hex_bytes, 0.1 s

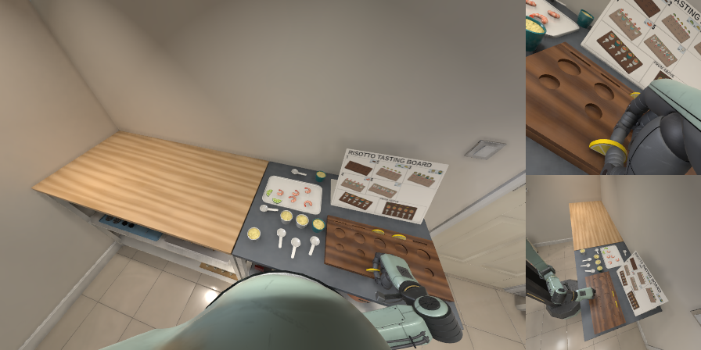R 436 751 190, 1 99 14, 30 -14 94, 0, tips 22 46 127, 25 66 130, 8 52 84, -14 49 75. Base. Camera 787, 0 73 68, 100 0 0

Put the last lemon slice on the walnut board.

83A8E280D81A7F381CFEA8008008008008008008008017E580080D7F2800800800
